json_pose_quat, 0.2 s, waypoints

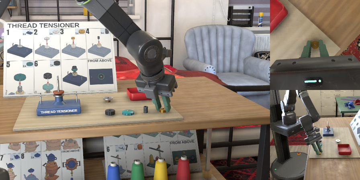R 654 -274 26, 51 -6 -86, -12 -99 0, 22. Camera -282 -607 328, 88 40 -24, 42 -91 0
{"arm": {"position": [0.654, -0.274, 0.026], "rotation": [0.013, 0.962, -0.057, 0.268], "gripper": 0.022}}

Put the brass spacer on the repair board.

{"arm": {"position": [0.653, -0.274, 0.025], "rotation": [0.013, 0.962, -0.057, 0.266], "gripper": 0.037}}
